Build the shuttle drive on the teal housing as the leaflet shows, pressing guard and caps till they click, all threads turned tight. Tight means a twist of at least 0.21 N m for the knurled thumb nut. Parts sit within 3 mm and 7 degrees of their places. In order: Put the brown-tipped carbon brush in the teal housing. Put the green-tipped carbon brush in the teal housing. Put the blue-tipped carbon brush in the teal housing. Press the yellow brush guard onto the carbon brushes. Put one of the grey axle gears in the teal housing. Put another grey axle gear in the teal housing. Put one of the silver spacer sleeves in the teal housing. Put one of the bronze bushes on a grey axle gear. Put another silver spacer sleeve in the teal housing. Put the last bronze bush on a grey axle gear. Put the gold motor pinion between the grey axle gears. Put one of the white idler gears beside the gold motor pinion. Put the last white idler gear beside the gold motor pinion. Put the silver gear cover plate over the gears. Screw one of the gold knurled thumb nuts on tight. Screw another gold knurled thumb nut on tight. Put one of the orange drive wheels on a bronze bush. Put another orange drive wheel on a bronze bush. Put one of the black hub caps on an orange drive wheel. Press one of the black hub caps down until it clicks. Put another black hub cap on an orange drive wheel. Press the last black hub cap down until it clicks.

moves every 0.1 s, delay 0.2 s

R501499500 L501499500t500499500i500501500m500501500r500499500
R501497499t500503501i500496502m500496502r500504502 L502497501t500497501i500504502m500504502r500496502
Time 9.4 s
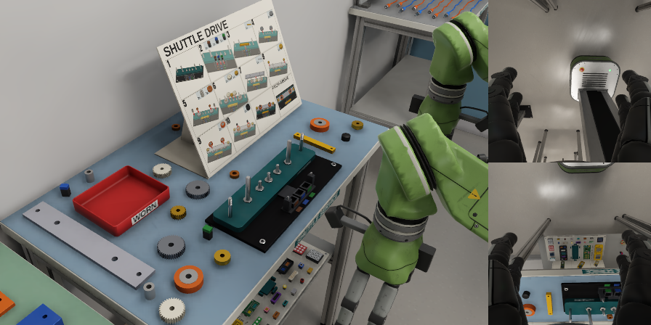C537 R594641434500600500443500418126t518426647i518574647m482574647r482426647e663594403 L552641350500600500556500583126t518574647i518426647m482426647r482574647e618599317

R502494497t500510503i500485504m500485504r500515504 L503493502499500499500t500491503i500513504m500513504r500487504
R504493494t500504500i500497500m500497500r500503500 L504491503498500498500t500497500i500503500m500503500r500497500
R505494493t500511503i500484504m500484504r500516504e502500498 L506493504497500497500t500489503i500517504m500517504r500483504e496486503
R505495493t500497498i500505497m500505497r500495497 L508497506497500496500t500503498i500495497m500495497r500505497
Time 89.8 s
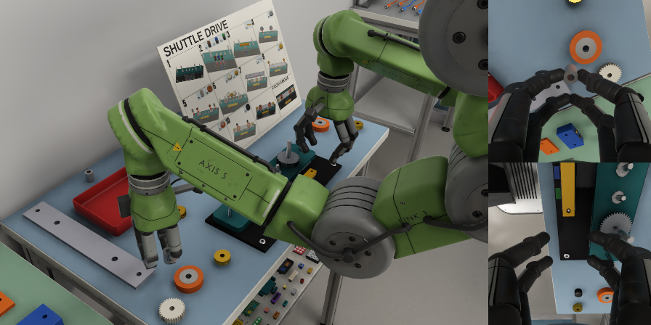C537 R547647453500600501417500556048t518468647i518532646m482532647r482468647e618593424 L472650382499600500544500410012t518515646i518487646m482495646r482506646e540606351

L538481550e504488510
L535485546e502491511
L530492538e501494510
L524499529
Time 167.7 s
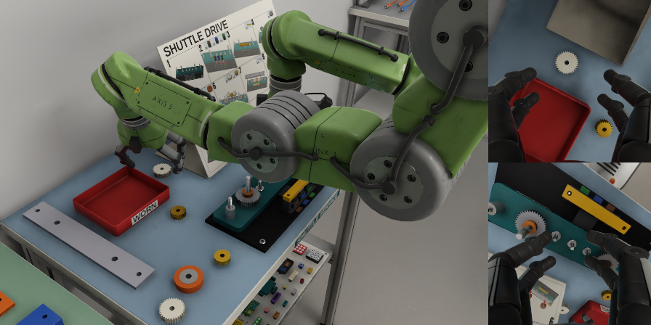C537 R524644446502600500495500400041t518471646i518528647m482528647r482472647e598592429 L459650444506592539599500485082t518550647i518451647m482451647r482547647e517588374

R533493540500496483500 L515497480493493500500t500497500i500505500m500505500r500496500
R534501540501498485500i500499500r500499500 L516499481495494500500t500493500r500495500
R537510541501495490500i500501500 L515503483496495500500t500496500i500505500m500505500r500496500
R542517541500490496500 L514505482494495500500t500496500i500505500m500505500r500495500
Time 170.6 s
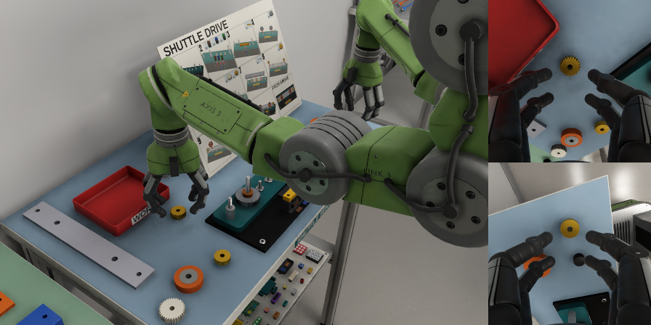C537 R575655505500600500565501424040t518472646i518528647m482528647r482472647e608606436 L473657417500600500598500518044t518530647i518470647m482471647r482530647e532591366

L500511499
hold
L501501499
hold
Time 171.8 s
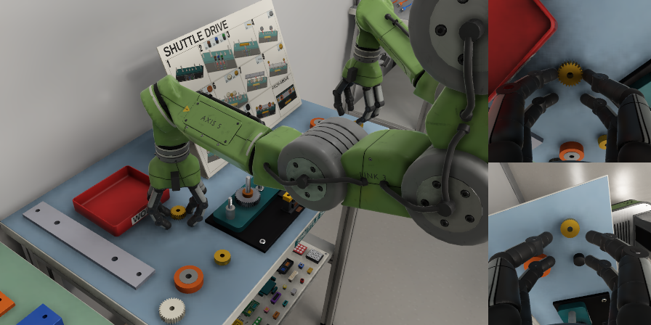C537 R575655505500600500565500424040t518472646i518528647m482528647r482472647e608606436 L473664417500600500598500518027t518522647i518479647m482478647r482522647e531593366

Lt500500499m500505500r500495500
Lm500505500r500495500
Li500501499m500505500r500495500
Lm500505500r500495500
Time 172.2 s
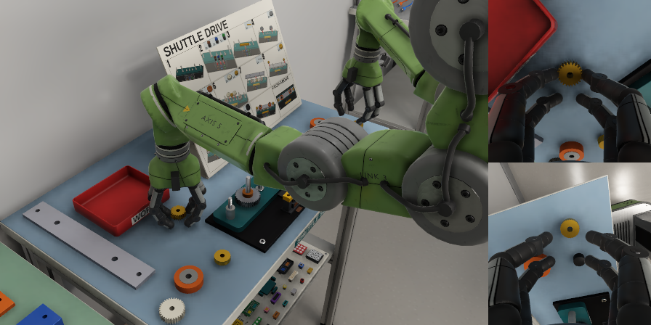C537 R575655505500600500565501424040t518472646i518528647m482528647r482472647e608606436 L473664417500600500598500518027t518522647i518479647m482484647r482516647e531593366

Lm500505500r500495500
Lm500505500r500495500
Lm500505500r500495500
Lm500506500r500495500
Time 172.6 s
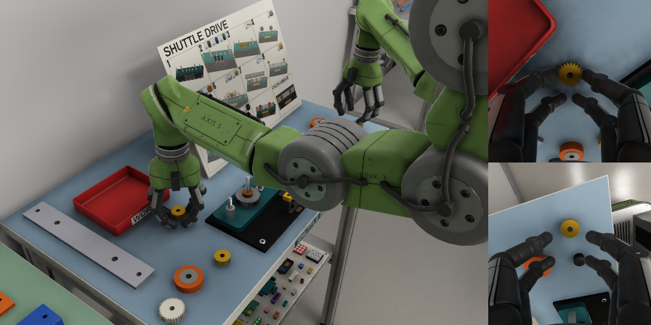C537 R575655505500600500565500424040t518472646i518528647m482528647r482472647e608606436 L473664417500600500598500518027t518522646i518479647m482490647r482511647e531593366

Lt500498500i500504499m500503499r500497499
Lt500494499i500510497m500508496r500492496
Lt500489496i500516494m500514492r500486492
Lt500488496i500517494m500515492r500485492
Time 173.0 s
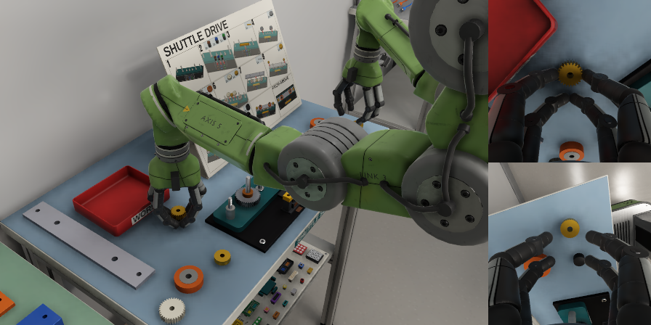C537 R575655505500600500565500424040t518472646i518528647m482528647r482472647e608606436 L473664417500600500598500518026t518521647i518479647m482493647r482507647e531593366

Lt500488496i500517494m500515492r500485493
Lr500485493
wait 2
L501493499
L502485500
L508472503500498500500
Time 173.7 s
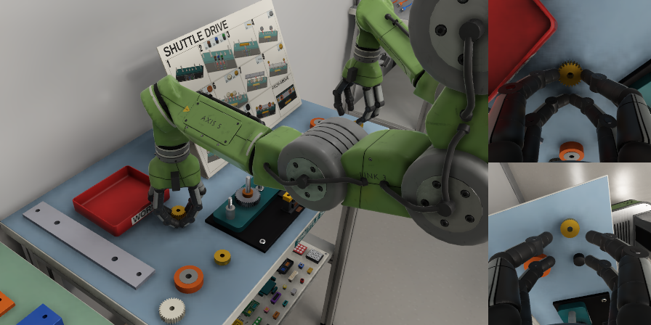C537 R575655505500600500565500424040t518472646i518528647m482528647r482472647e608606436 L473664417500600500598500518023t518520646i518481646m482495646r482506646e531593366

L517464507500497500500
L531461513500495500500
L543466518500493499500
L551473522500492499500e518491501
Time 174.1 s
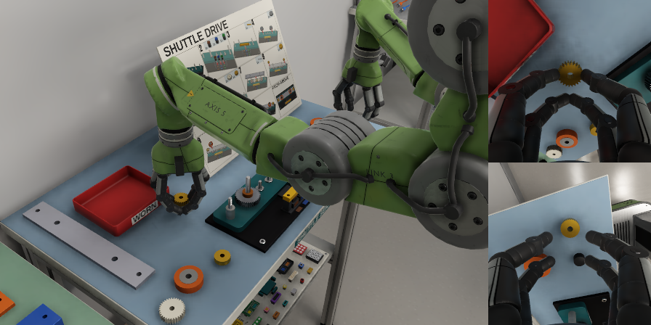C537 R575655505500600500565500424040t518472646i518528647m482528647r482472647e608606436 L476654418500600501598500520023t518520646i518481646m482495646r482506646e533590366

L555479525499492499500e518497502
L556486525499491499500e516503504
L555492525500491499500e515502505
L552501523500492499500e513502505
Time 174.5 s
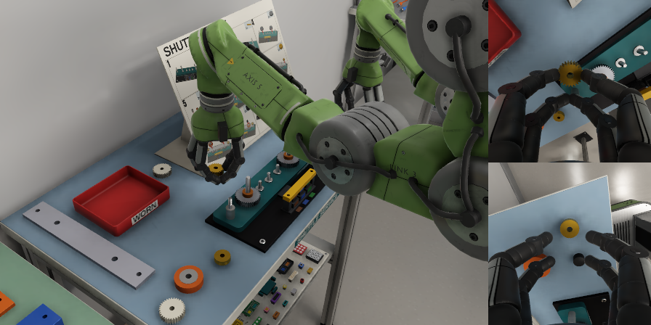C537 R575655505500600500565500424040t518472646i518528647m482528647r482472647e608606436 L495643427499600500595500530023t518520646i518481646m482495646r482506646e541586365

R500499499500499500500 L546509520500493499500e511502505
L533520513500495499500
R500499499500500500500 L519524507501497499500
L507521502
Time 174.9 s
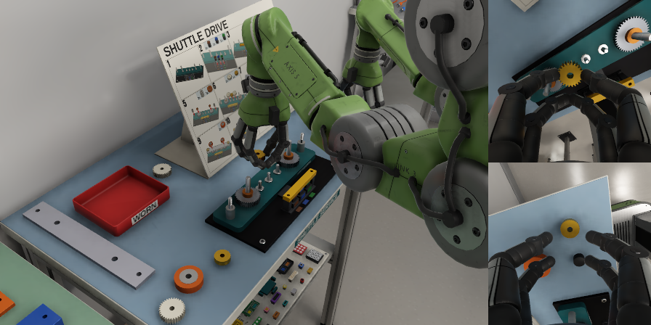C537 R575655505500600500565500424040t518472646i518528647m482528647r482472647e608606437 L516643437499600500591501541023t518520646i518481646m482495646r482506646e547587367

L502513500
L500506499
hold
L501500498
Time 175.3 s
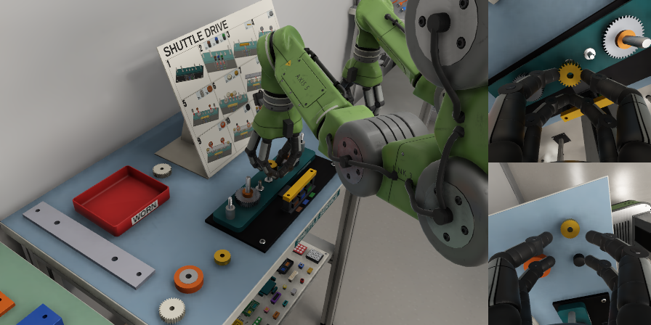C537 R575655505500600500565500424040t518472646i518528647m482528647r482472647e607606437 L520651440500600500590500543023t518520646i518481646m482495646r482506646e548590368

hold
hold
L500501499499500500500
L500502499
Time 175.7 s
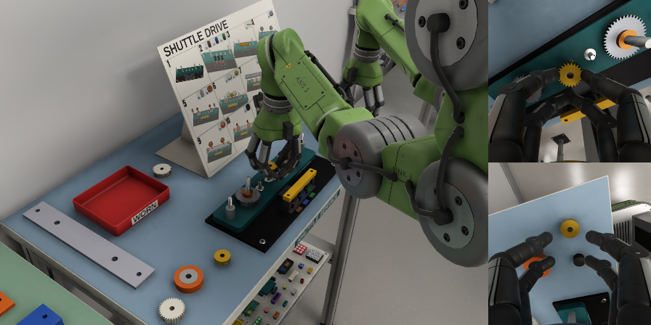C537 R575655505500600500565500424040t518472646i518528647m482528647r482472647e608606437 L520652440500600500590500543023t518520646i518481646m482495646r482506646e548591367

L500505499
L500507499
L500509498
L500510498
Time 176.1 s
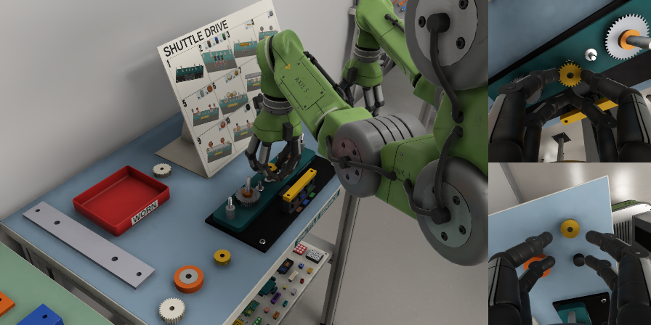C537 R575655505500600500565500424040t518472646i518528647m482528647r482472647e607606437 L520653440500600499590500543023t518520646i518481646m482495646r482506646e548591368

L500508499
L501506499
hold
hold
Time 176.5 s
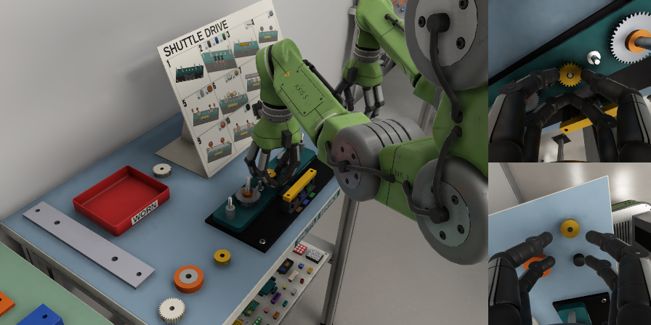C537 R575655505500600500565500424040t518472646i518528647m482528647r482472647e608606437 L520657440500600499590500543023t518520646i518481646m482495646r482506646e548592368

hold
L500500499t500494498i500509498m500508497r500492497
Lt500499500i500501500m500501500r500499500
L500501498t500501500i500499500m500499500r500501500
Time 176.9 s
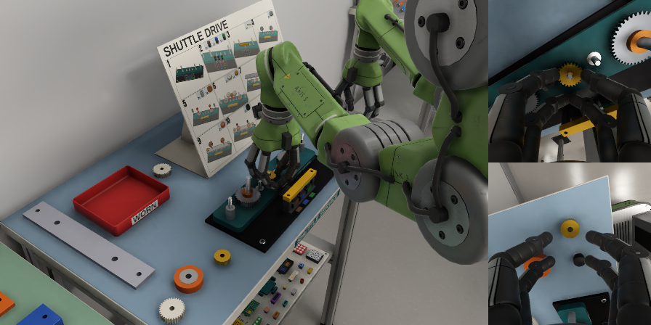C537 R575655505500600500565500424040t518472646i518528647m482528647r482472647e608606437 L520658440500600499590500543023t518520646i518481646m482495646r482506646e548593368

Lt500502500i500499500m500499500r500501500
Lt500502499i500498499m500498499r500502499
L500497499t500503499i500498499m500498499r500502499
L500490499t500508500i500492500m500487500r500513500
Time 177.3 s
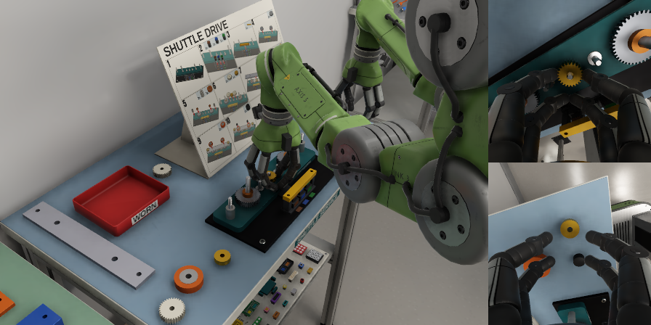C537 R575655505500600500565500424040t518472646i518528647m482528647r482472647e608606437 L520658440500600499590500543028t518522647i518479647m482493646r482508646e548593368

L500482499t500511501i500489501m500479501r500521501
L495469497500504500500t500507501i500492501m500481501
L488459493501510500500t500499500i500499500m500491500r500509500
L475462484504519501500t500500499i500499500m500494500r500506500
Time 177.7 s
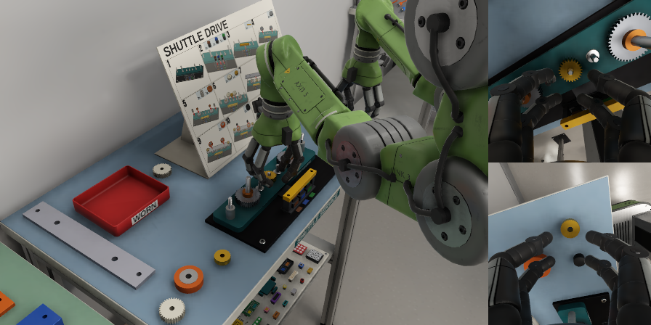C537 R575655505500600500565500424040t518472646i518528647m482528647r482472647e608606437 L520653440500600500590500543045t518531647i518470647m482478647r482522647e548591368

L463473473506527501500t500501500m500495500r500505500
L455486461508532501500t500502500r500504500
L452496454509533501500t500502500i500497500m500496500r500504500
L451503449510532500500
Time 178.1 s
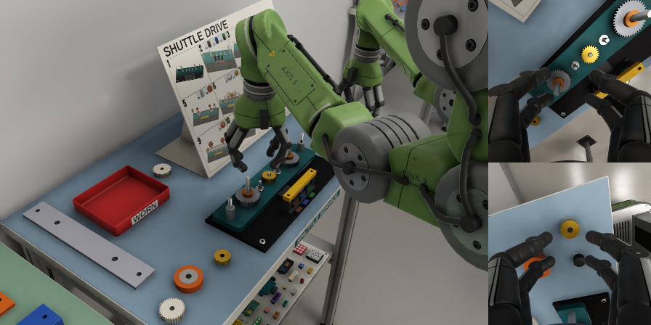C537 R575655505500600500565500424040t518472646i518528647m482528647r482472647e608606437 L509640432500600506599499514047t518532646i518469647m482469647r482531647e547588363

L453507447511531498500t500502500i500497500m500497500
L458513446512531496500m500498500r500502500
L464518444514531495500r500501500
L472519440515525493500
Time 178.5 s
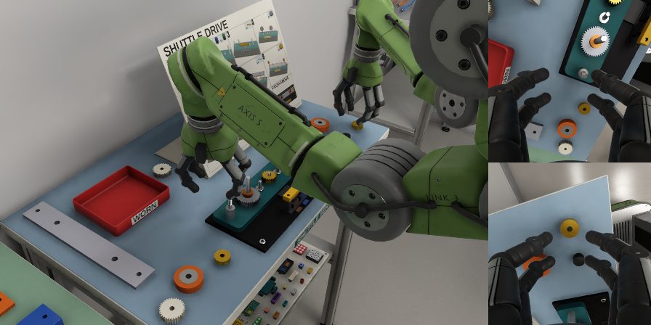C537 R575655505500600500565500424040t518472646i518528647m482528647r482472647e607606437 L490641412508597521595499470052t518534646i518466647m482466647r482533647e546592354

L481517435515516491500
L489512434514507491500
L493507437512502492500
L496505447509499493500
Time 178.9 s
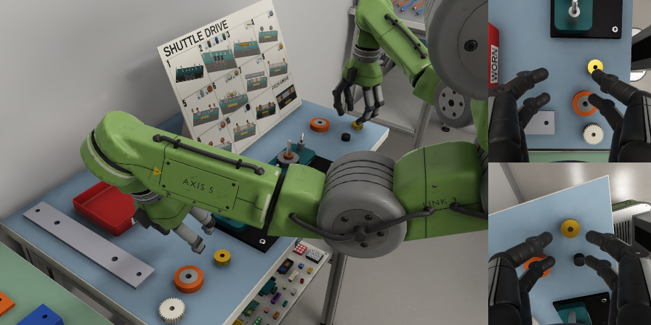C537 R575655505500600500565500424040t518472646i518528647m482528647r482472647e608606437 L480648387527589537582500442053t518534646i518465647m482466647r482534646e540594349

L497506458506498494500
L498507473504498496500
L499507485
L501505494
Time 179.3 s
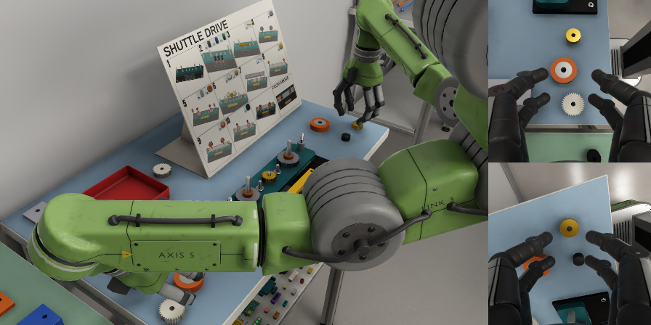C537 R575654505500600500565500424040t518472646i518528647m482528647r482472647e608606437 L479651367534580549582500443053t518534646i518465647m482466647r482534646e535592343

hold
hold
L501499500500500500500
hold
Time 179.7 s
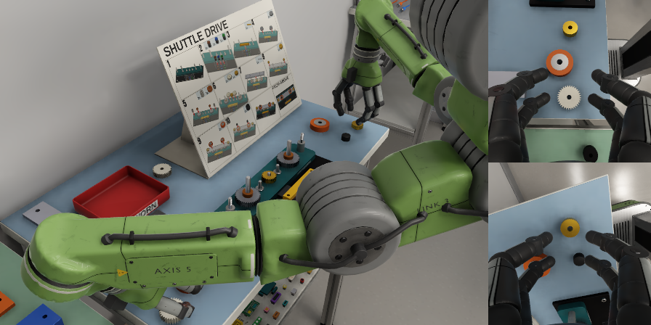C537 R575655505500600500565500424040t518472646i518528647m482528647r482472647e607606437 L478652365534580550583500444053t518534646i518465647m482466647r482534646e533593342

hold
L501505500
L502510501
L502517501
L501520500
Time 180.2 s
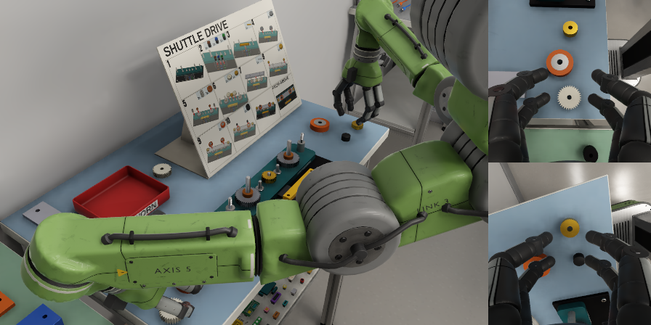C537 R575655505500600500565500424040t518472646i518528647m482528647r482472647e607606437 L478653365534580550583500444053t518534646i518465647m482466647r482534646e533593342

L501517500
L501511499
L500505499
hold
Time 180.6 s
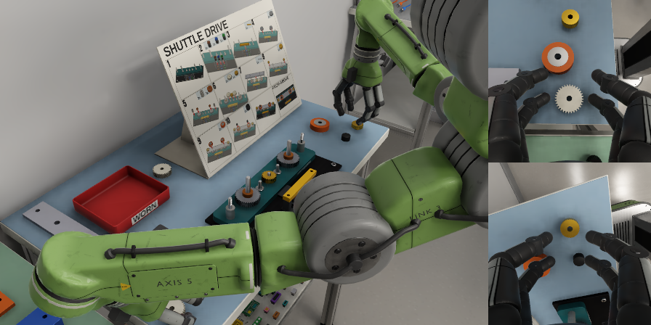C537 R575655505500600500565500424040t518472646i518528647m482528647r482472647e608606437 L479660366535579550583500444053t518534646i518465647m482466647r482534646e533597342

hold
Lt500498500i500503500m500503500r500497500
Lt500492500i500509500m500508500r500492500
Lt500488500i500512500m500512500r500488500
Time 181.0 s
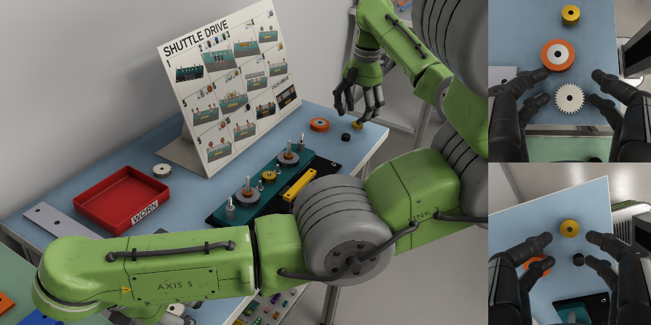C537 R575655505500600500565500424040t518472646i518528647m482528647r482472647e608606437 L479661365534580550583500444053t518534646i518465647m482466646r482534646e532598342

Lt500489500i500511500m500512500r500488500
Lt500495500i500506500m500505500r500494500
Lt500497500i500503500m500501500r500498500
L502501500t500498499i500504498m500505498r500494498
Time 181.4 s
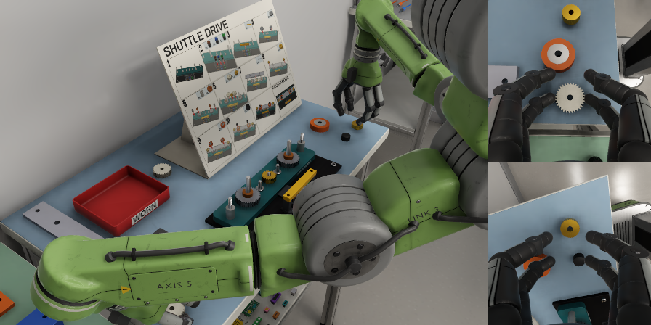C537 R575655505500600500565500424040t518472646i518528647m482528647r482472647e607606437 L478661365534580550583500444031t518523646i518476647m482475647r482528647e532598342

Lt500495498i500509497m500511497r500489497
Lt500493498i500512496m500514496r500485496
Lt500494498m500514496
Lt500497499i500505498
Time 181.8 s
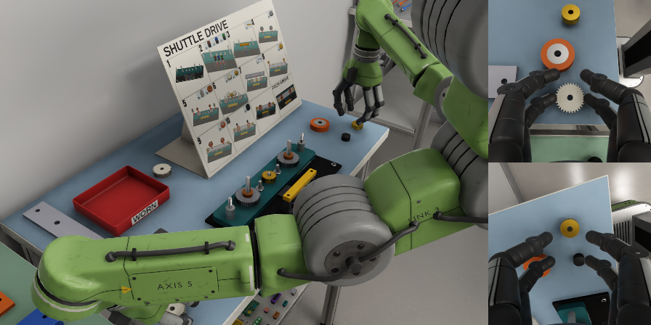C537 R575655505500600500565500424040t518472646i518528647m482528647r482472647e607606437 L479661365534580550583500444021t518519645i518482645m482476646r482527646e533598342

Lt500506502i500490503m500503500r500494500
Li500489504m500504501r500493501
Lr500492500
Lt500502501m500506500r500491500
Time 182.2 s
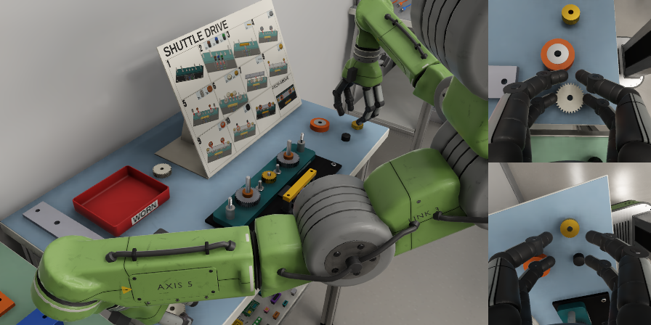C537 R575655505500600500565500424040t518472646i518528647m482528647r482472647e607606437 L479661365534580550583500444011t518515644i518489643m482476646r482526646e533598342

Lm500507499r500491499
Lm500508498r500490498
L502501501m500509498r500489498
L502495501r500488498
L503487503m500510497r500487497
Re500499500 L507474512m500511497e509496503
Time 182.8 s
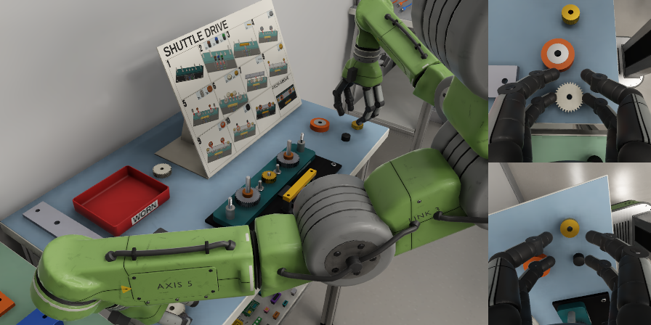C537 R575655505500600500565500424040t518472646i518528647m482528647r482472647e607606437 L478661365534580550583500444025t518521647i518480647m482475648r482525648e533598342

L515467523m500512497r500487496
L522467537m500513496r500486495
L527472547m500514496r500485495
L530478553m500515495r500485495
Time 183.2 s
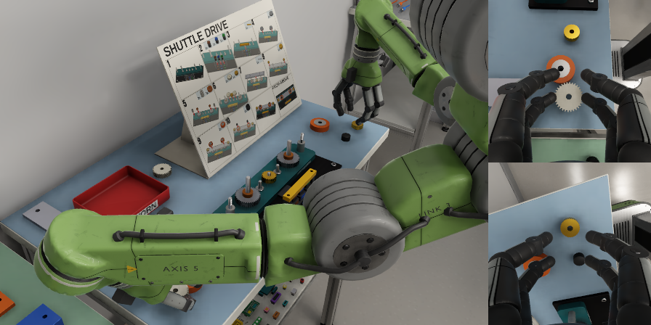C537 R574655505500600500565500424040t518472646i518528647m482528647r482472647e608606437 L481653370534580550583500444025t518521647i518480647m482475648r482524648e537596343

L531483554m500516495r500485495
L531486555m500517495
L531488555m500518494r500484494
L501500499500500500500r500483494
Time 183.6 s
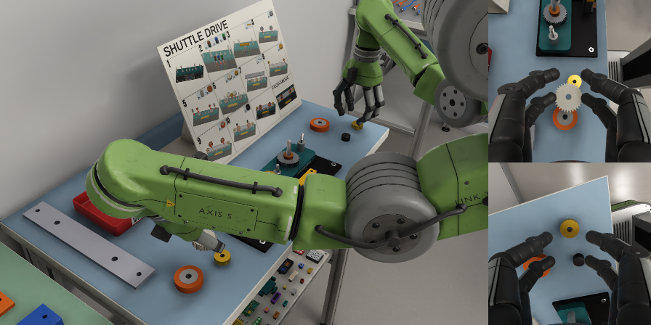C537 R575655505500600500565500424040t518472646i518528647m482528647r482472647e607606437 L492643391534580549583500444025t518521647i518480647m482475648r482524648e547592346

Lm500519494
Lm500520493r500482494
hold
Lm500521493r500481493
